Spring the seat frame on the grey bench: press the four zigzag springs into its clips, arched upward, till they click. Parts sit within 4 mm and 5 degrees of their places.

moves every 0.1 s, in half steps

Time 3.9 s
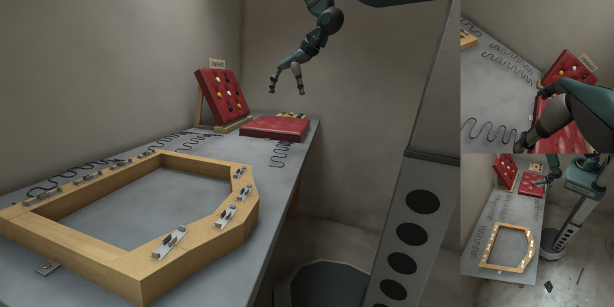C519 R550513460500600500424500565096t515488623i521606624m504606625e542383471

hold
B500500502
B500500507
B500500516
B500500524
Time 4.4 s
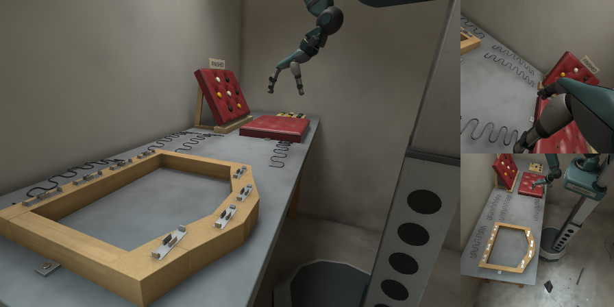C519 R549513458500600500422500563096t515488623i521606624m504606625e541383470

B500500531
B500500538
B500500545
B500500551
R499500499 B500500557
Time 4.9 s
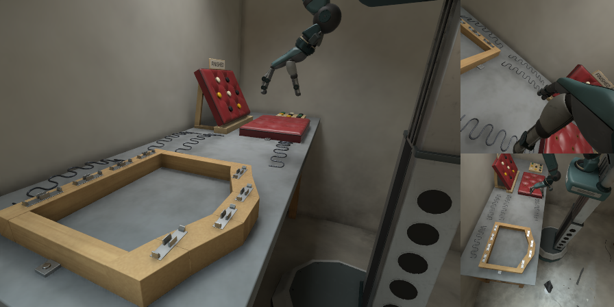C519 R542513446500600499413500549096t515488623i521606624m504606625e533383458

B500500563
B500500568
B500500572
B500500576
R501500499 B500500579
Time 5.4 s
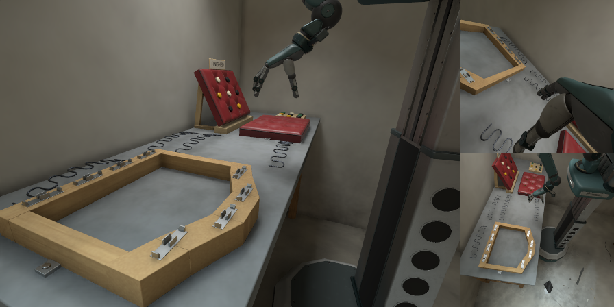C519 R534513425500600499403500524096t515488623i521606624m504606625e523383435

B500500582
B500500583
B500500584
B500500584
B500500584
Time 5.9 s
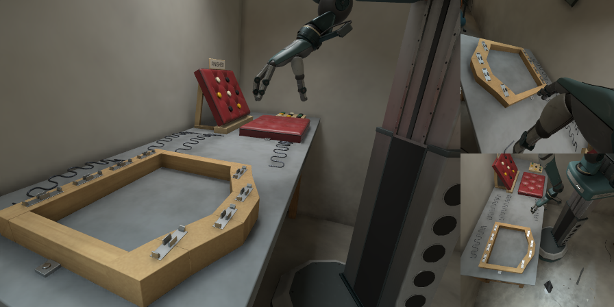C519 R534513398500600499400500493096t515488623i521606624m504606625e519383404

B500500583
B500500581
B500500579
B500500576
B500500572
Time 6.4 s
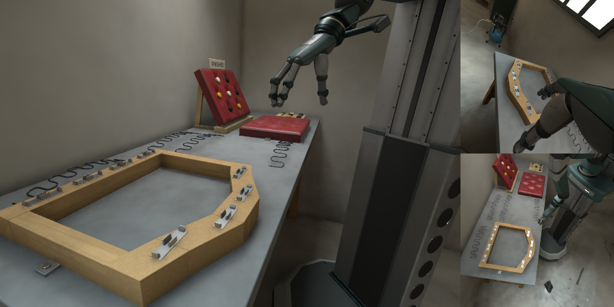C519 R540513375500600499407500464096t515488623i521606624m504606625e525383376

B500500567
B500500562
B500500556
B500500550
B500500543
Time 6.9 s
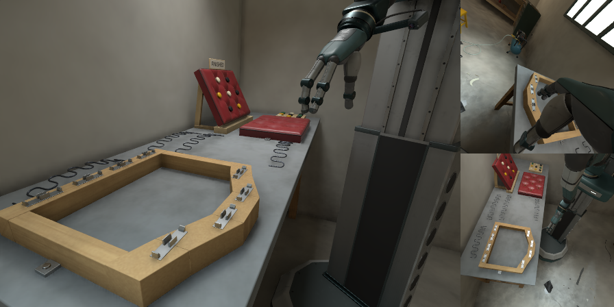C519 R549513359500600499416500445096t515488623i521606624m504606625e535383356

B500500537
R499500501 B500500529
B500500522
B500500514
hold
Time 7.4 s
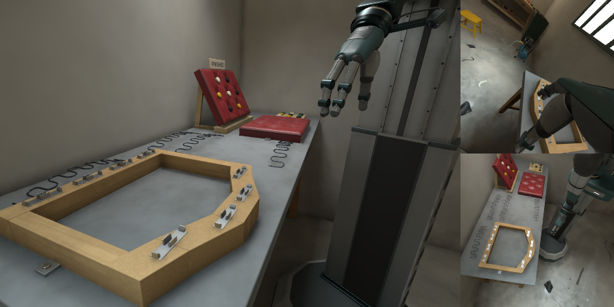C519 R554513354500600500421500438096t515488623i521606624m504606625e540383348

B502500497
B505500488
B510500478
R497500500 B515500468
B520499459
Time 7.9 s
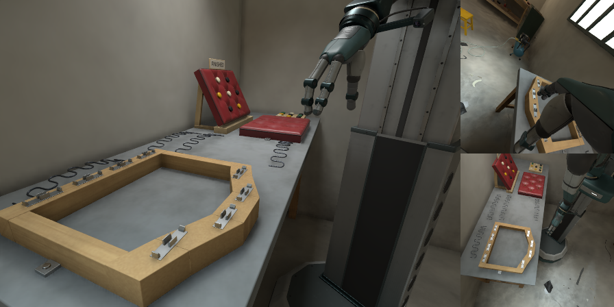C519 R546513355500600500417500444096t515488623i521606624m504606625e534383350

B524499451
B527499444
B530498437
R499500501 B533498430
B536498426
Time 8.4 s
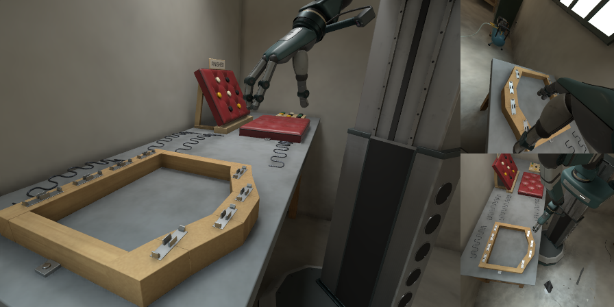C519 R522513365500600500406500465096t515488623i521606624m504606625e510383362

B537497424
B538497419
B539497419
B539497420
B539497420
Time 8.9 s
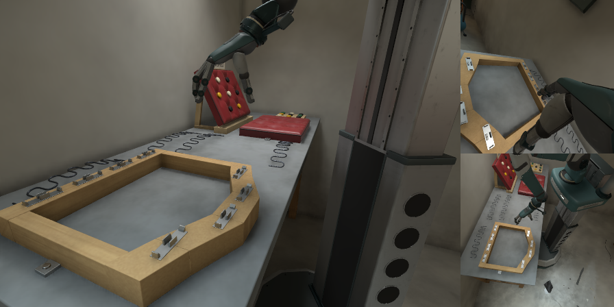C519 R495513385500600500400500495096t515488623i521606624m504606625e483383385

B538497422
B536497426
B534497430
B531498437
B528498444
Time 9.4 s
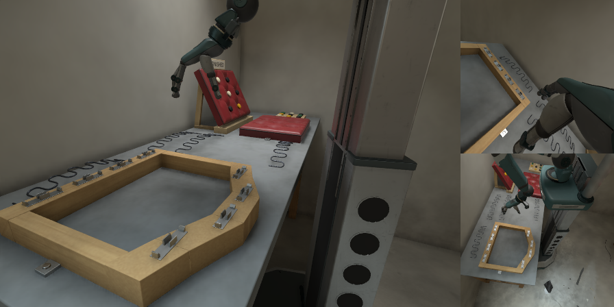C519 R477513409500600500402500521096t515488623i521606624m504606625e466383413

B524498450
B520498457
B516499467
B512499476
R501500499 B507499485
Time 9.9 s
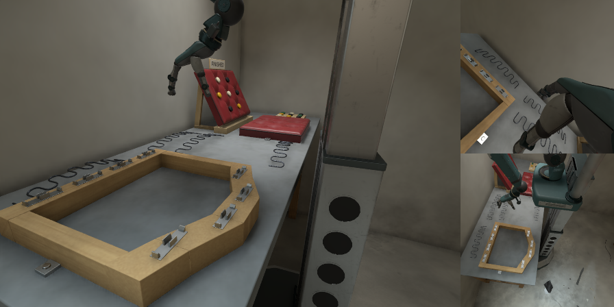C519 R471513422500600500406500534096t515488623i521606624m504606625e459383430

hold
R501498499
hold
R500500500
hold
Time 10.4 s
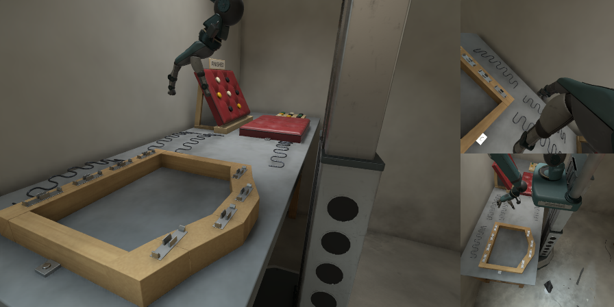C519 R471513422500600500406500534096t515488623i521606624m504606625e459383431

hold
hold
R491508513500500494500 B500500500
R479518529499502486500
R473522551499502477500
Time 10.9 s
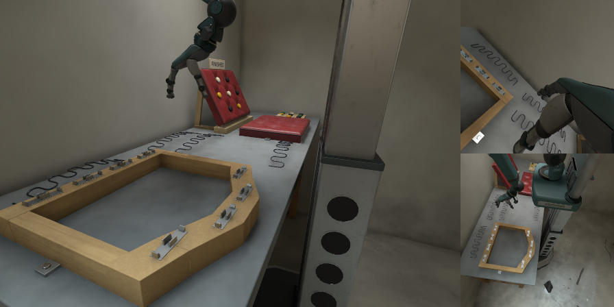C519 R468516427507600499407507535096t515488623i521606624m504606625e460381432

R478520569498502472500
R493516585498504469500
R511514599495504466500
R533514602494502468500
R554514596494502471500
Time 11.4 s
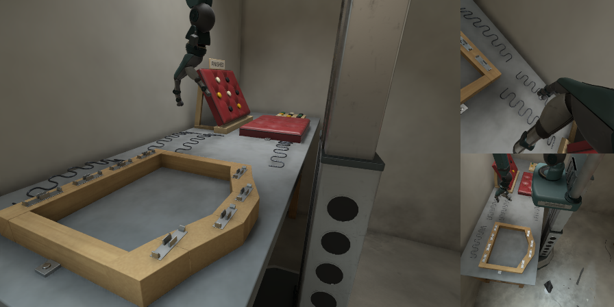C519 R471520450535594495413534536096t515488623i521606624m504606625e472373448

R569512588493502475500
R579512579492502479500
R589512569492500482500
R597512560491500484500
R602512548491500486500
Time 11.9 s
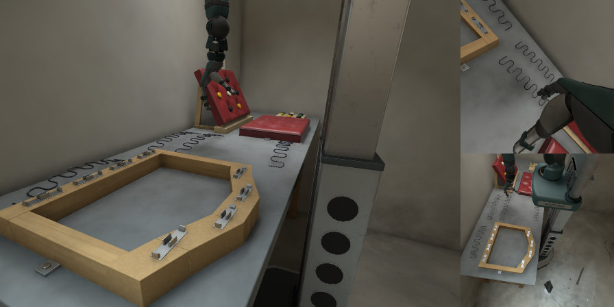C519 R494523468551585487421552533096t515488623i521606624m504606625e489375467

R604512540491500489500
R606512528491500492500
R609512517491500495500
R609512504491500495500
R609512493491500498500
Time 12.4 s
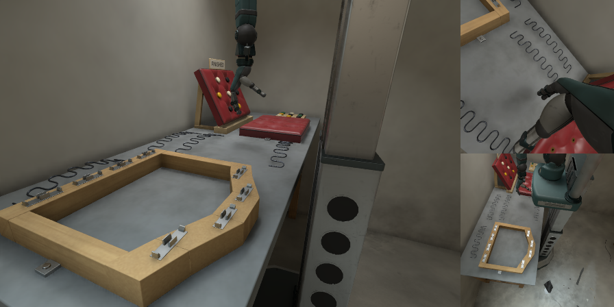C519 R523527473556580480425560529096t515488623i521606624m504606625e513379481

R605514479493500499500
R600518466
R591522450497500500500
R582526439500500500500
R563530436503500500500
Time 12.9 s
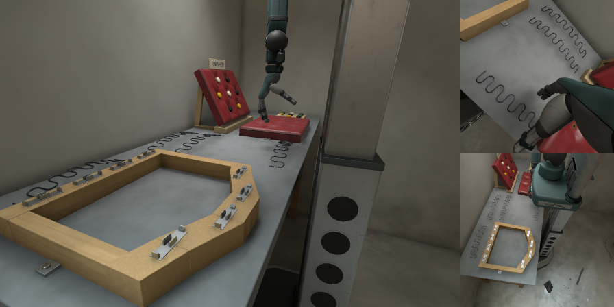C519 R548532461556580478425560527096t515488623i521606624m504606625e541386486

R542532438
R523532456503500500500
R510530474
R502518489
R500506497
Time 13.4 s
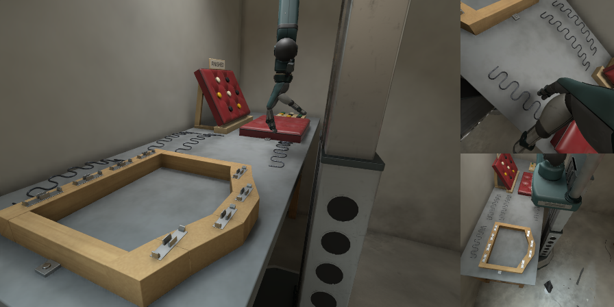C519 R553539452556580479425560528096t515488623i521606624m504606625e551396487

hold
R500500500
R500504500t500505501i500495501m500494500
R495530503t500512501i500488501m500488500
R489558506t500510501i500486501m500488500
R486568506t500513500i500488500m500488500
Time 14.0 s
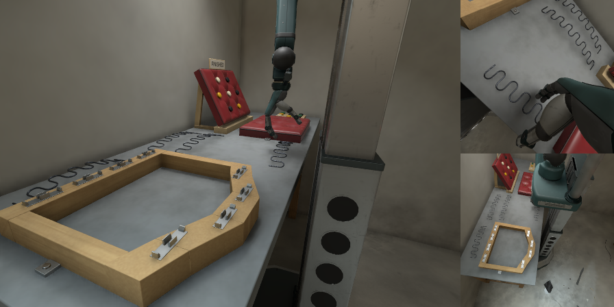C519 R551548453556580479425560528080t515498624i521593626m504595625e550403487

R488562505t500512500i500489500m500488500
R497552500t500512500i500489500m500488500
R508542497t500513500i500489500m500488500
R517530493t500511500i500489500m500488500
R521522492t500510500i500489500m500488500
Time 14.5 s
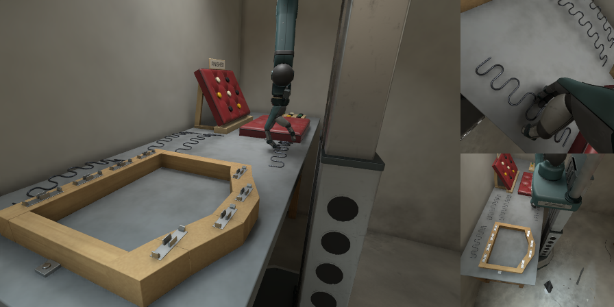C519 R553559453556580479425560528045t515516624i521576626m504577625e550416487

R518516492t500509500i500495500m500495500
R514514494t500502500i500495500m500495500
R510510498t500503500i500498500
R507508498t500501500i500497500m500498500
Rt500507499i500494499m500497499
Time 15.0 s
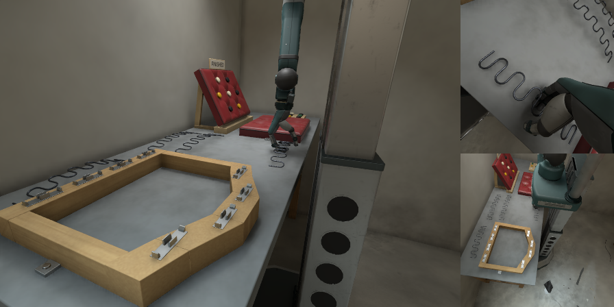C519 R556562452556580479425560528032t515522624i521570626m504569625e555419485

Rt500502500i500500499m500501500
Ri500501500
hold
Rt501507500i500497501m500500501
Rt501510499
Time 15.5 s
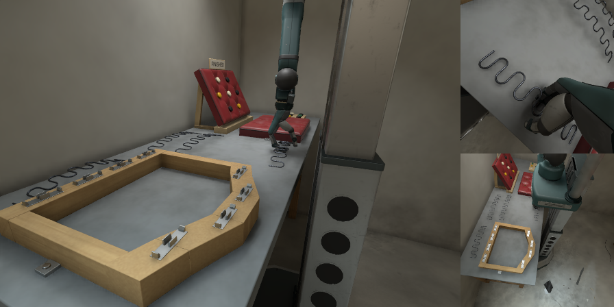C519 R556562452556580479425560528026t516527624i521568626m504568625e556419485

Rt502515497i500497500m500496501
Rt502515497m500496501
Rt502513497m499496501
Rt501513496m500495500
R500500500t501514494m500497499
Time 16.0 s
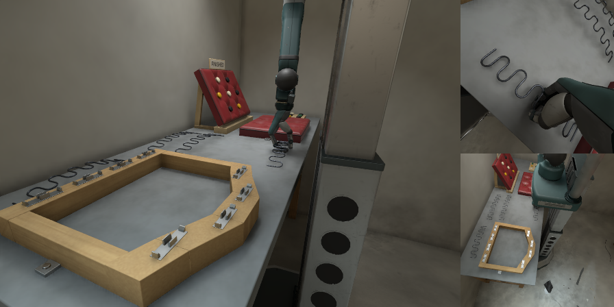C519 R556562451556580479425560528005t518544621i521566626m504563626e556419485

Rt500515494m501497499
Rt500515493i500499499m500497498
Rt500515492m500496498
Rt500516491i501497499
Ri501496500m500496499
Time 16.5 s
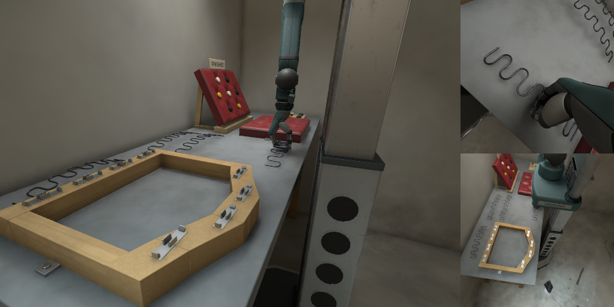C519 R556562451556580479425560528001t517549619i521567625m504562624e556419485

hold
hold
R497490500
R496480502
R486466506
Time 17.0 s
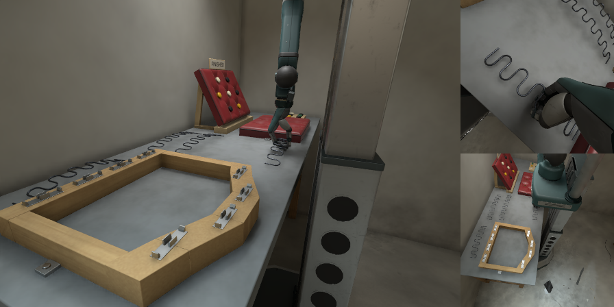C519 R555560452556580479425560528001t517548620i521567625m505561624e555417486

R475454513
R457444524
R442440534500504500500
R437436543496518499500
R434434543493536499500
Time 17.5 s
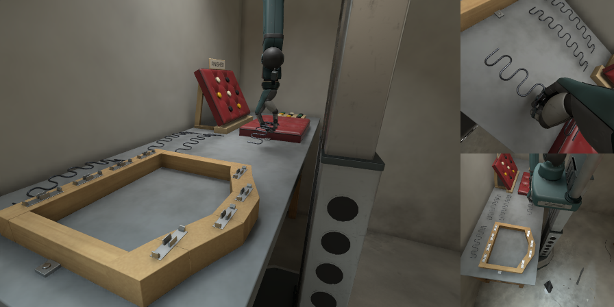C519 R542544460554579473428561534000t517548620i521567625m505561624e538401488

R421448523493550499500
R404466497493556496500
R392478473496552496500
R392486459500544494500
R398490449500536494500
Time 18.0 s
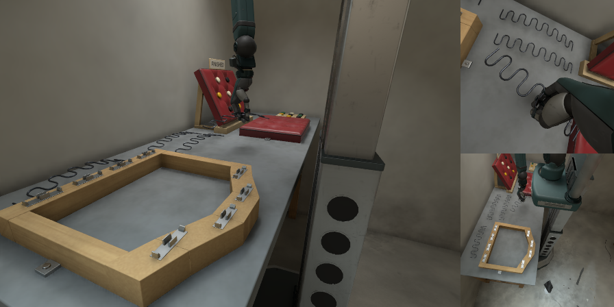C519 R514536455539576449452565559000t516548620i521567625m505561624e508390482

R403492440501534496500
R408494431503532494500
R412496424504530496500
R420496418504530496500
R427496411504530496500
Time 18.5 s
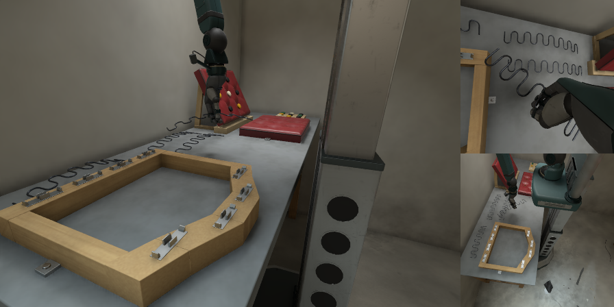C519 R489534434527576441473565571000t516548620i521567625m505561624e475389460

R434496406505532497500
R439496403507534498500
R446496398506538500500
R454496395507544501500
R468496391507550504500
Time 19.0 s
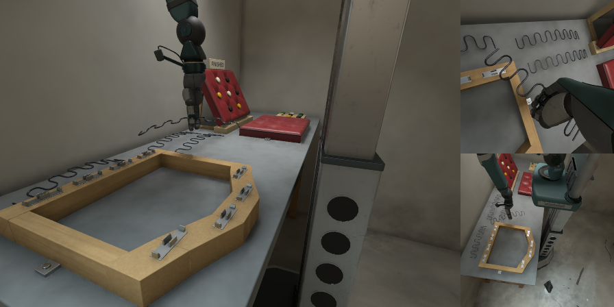C519 R474533406507579439500561579000t516548620i521567625m505561624e455388423

R481498392506556505500
R495502407505556507500
R509506427502552507500
R516510452500538506500
R517512469500524503500
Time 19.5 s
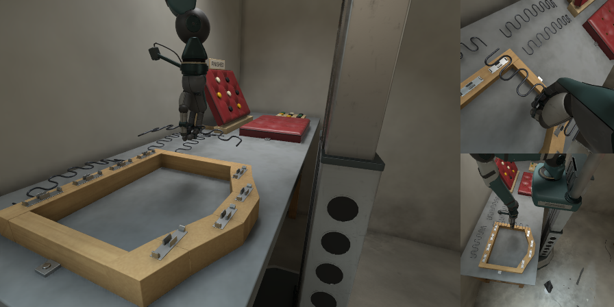C519 R473535385477580444531560574000t516548620i521567625m505561624e454391388

R511508485499512501500
hold
hold
hold
R500514500499500501500
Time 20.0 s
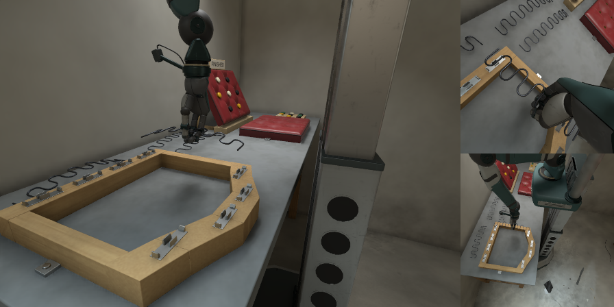C519 R474536384475580445533560573000t516548620i521567625m505561624e454393384

R500530500499500504500
R500540500499500504500
R500542500499500504500
R501538501
R501532501
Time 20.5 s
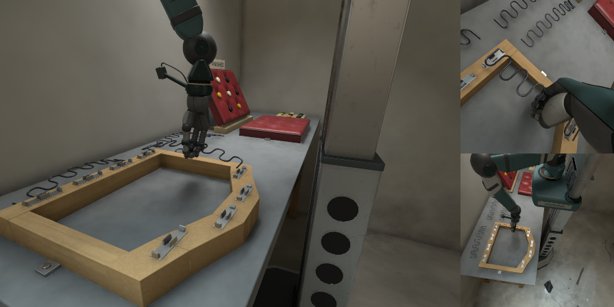C519 R474546384472579444531562572000t516548620i521567625m505561624e453404384

R499526501
R499518501
R499512501
R501510501
R501508501
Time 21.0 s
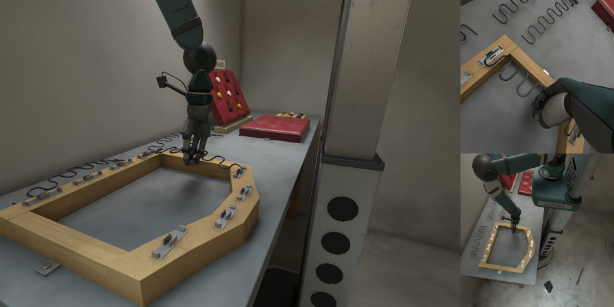C519 R474551384472578445531562572000t516548619i521566625m505561624e453409384

R500508500
hold
hold
hold
Rt497491502i500505500m500504499
Rt497489503i499509502m501505500
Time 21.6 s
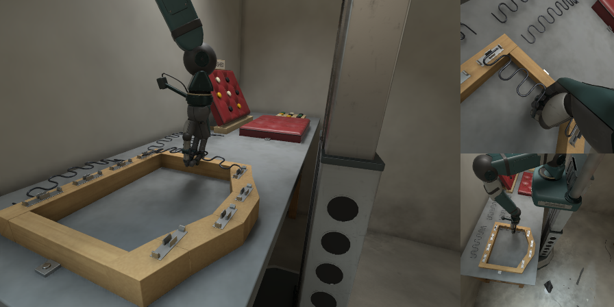C519 R474551384473579445531562572004t515546620i521567625m505562624e453409384

Rt497487503i499509501m501509503
R500502500t496482505i498509501m501509503
R500500500t496482504i499509501m500509503
Rt496482503i500509500m500509502
Rt496482501i501509500m499509502
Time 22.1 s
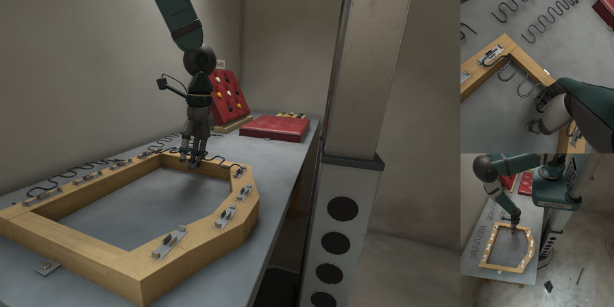C519 R474552384472578445531562572042t510521626i520582627m506576628e453410384

Rt496481500i501509500m499509502
Rt497483499i501508500m499509501
Rt498485498i500507499m499508500
Rt498488498i500507499m500507499
Rt499491498m500507499
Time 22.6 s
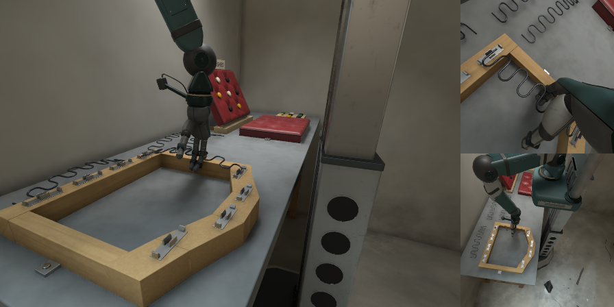C519 R474552384472578445531562572078t505498624i521594626m504588629e453410384

R501498501t509494500i501506499m500512496
R502486507t510491499i501511498m500517497
R505474512
R507464517501500499500m500511499
R507460519m500508499
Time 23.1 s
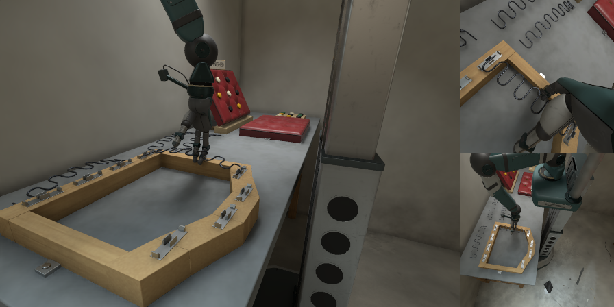C519 R475546387473579445531561572096t515489623i521605624m504606626e453405387

R507458519500500497500m500504499
R505458515501498496500m500500499
R500460506m500499500
R495464493500500497500
R487474475m500499500
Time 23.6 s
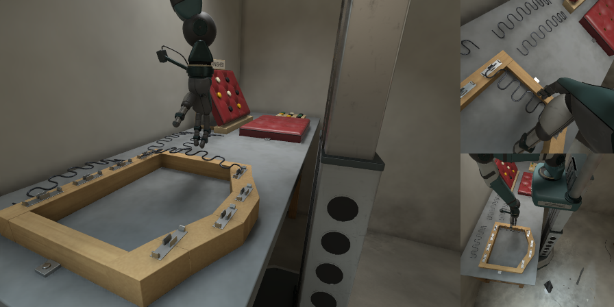C519 R475535388475580445533560573096t515488623i521605624m504607625e453394391

R482486463
R484502464
R489516474
R492524488
R498524496
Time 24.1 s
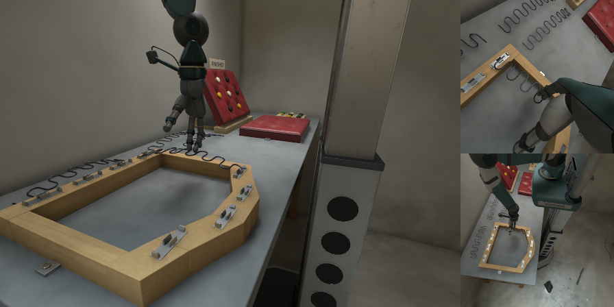C519 R472537382476580445533560573096t515488623i522604625m504605625e455393381

R500524500
R497528497i499503499
R495528493m499504500
Ri498508497m499506500
Ri498510496m499507500
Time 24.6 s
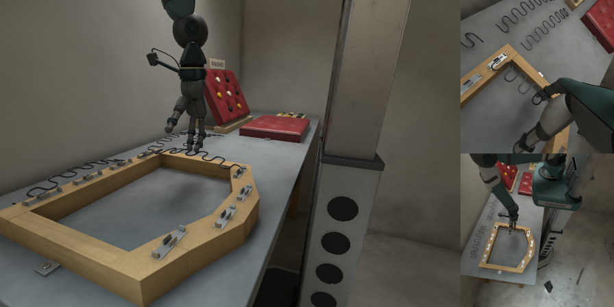C519 R473538383477581445534559573096t515488623i522599626m504602625e455393383

Ri497512496m499508500
Ri497513495m499509500
Ri497515494m499510499
R497524489i497516494m499511499
R497506489i497517493
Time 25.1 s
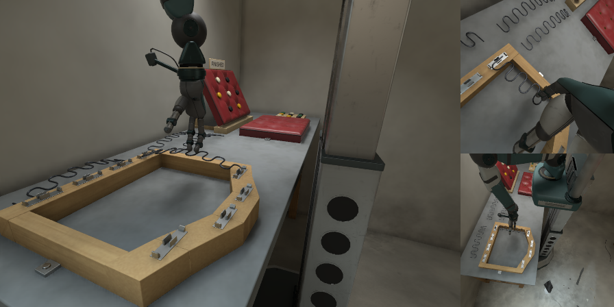C519 R472537382478581445534559573096t515488623i522601626m504604625e455393383

R497484495i497517493m500512499
R500468521499510504500i497514494
R502456558499520501500i501499500m501502499
R505460590500534500500i502492504m501494501
R503474607500548497500i502491504m500493501
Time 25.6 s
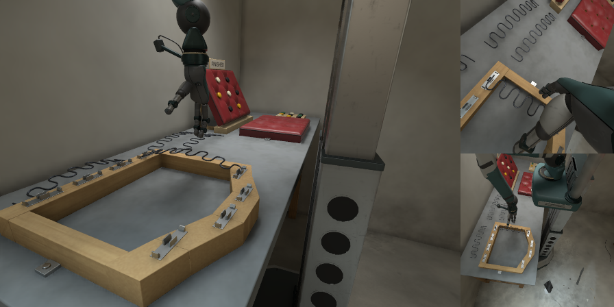C519 R472529396467581451547559566096t515488623i520610622m504610625e454385395

R503484613500558497500
R505490612500562497500
R506496613501562499500m500499500
R503500613500564500500
R502502612501564501500
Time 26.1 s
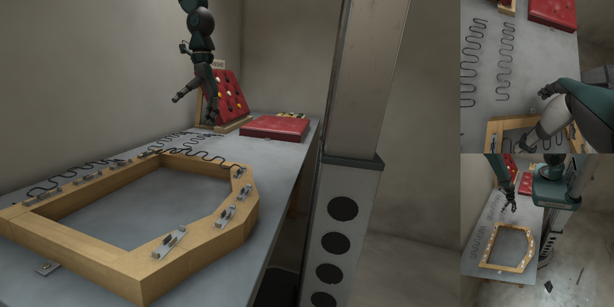C519 R472527427447581476576558529096t515488623i521607624m504607625e460382433

R503504610501566501500
R502508609501564501500
R500512608501562501500
R499518609503560503500
R500522608503558503500
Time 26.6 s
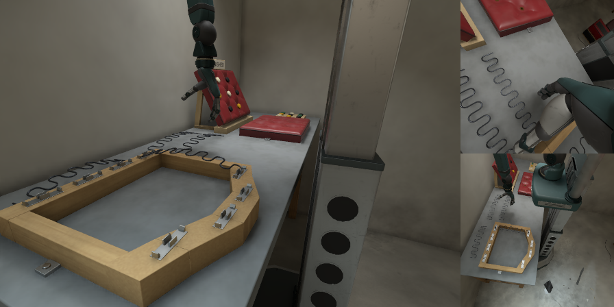C519 R472530459442580511579560484096t515488623i521607624m504607625e474382456

R500528596501548501500
R499534582501536501500
R499536555501520501500
R500534530501508501500
R499522513
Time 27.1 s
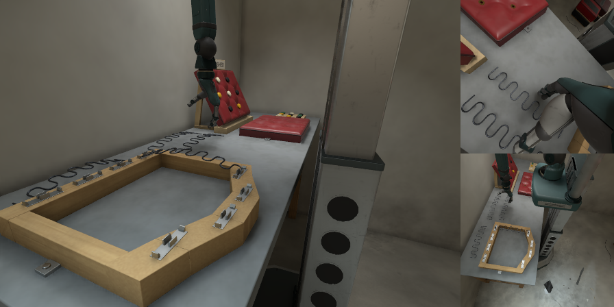C519 R473539475445580525573560467096t515488623i521607624m504607625e481391466

R500508503500500500500
hold
hold
hold
R504530496t500516502i500484502m500489500
R508562494t500517502i500483502m500488500
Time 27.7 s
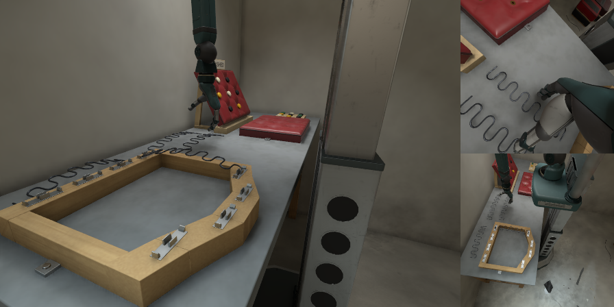C519 R473542475445580525573560467096t515490623i521603625m504605625e480394466

R511570494t500516501i501485501m500488500
R510564495t500511500i501489500m500488500
R501552499t500510500i500489500m500488500
R492542503t500512500i500489500m500488500
R485530508t500511500i500489500m500488500
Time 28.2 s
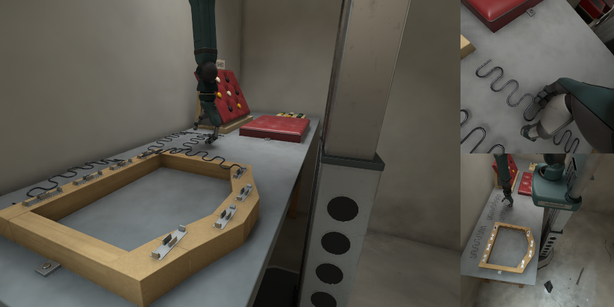C519 R473558475445580525573560467052t515514625i521579626m504583625e480410467

R482522508t500510500i500489500m500488500
R483516507t500508500i500494500m500489500
R486514506t500503500i500496500m500495500
R490512505t500499500i500498500m500499500
R493508502t500504499i500495499m500498499
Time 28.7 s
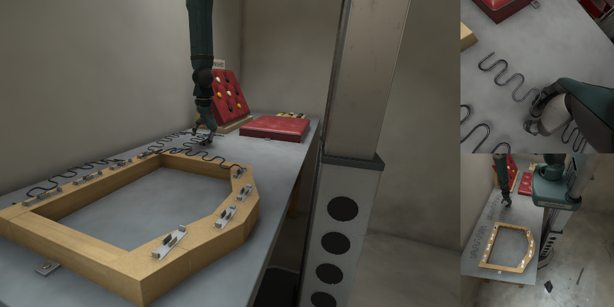C519 R470562476445580525573560467034t515521625i521570626m504571625e479415466

R495504503t501510497i500493498m500497499
Rt501514497i500492498m500496499
Rt500498500i500503500m500501501
Rt499494502
Rt500503501i500502501m500499501
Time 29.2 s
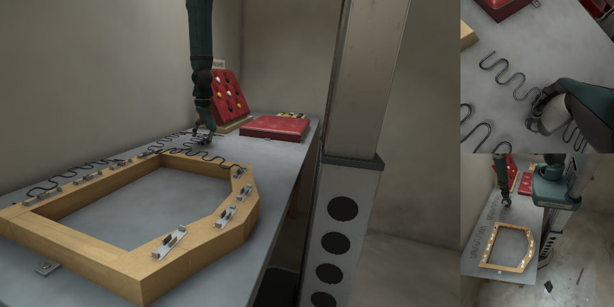C519 R469562476445580525573560467027t515526624i521568625m504568624e479415466

Rt501510499m500500501
Rt501514498m500496501
Rt502513497m500496501
Rt502513496m500496500
Rt502515495m500496500
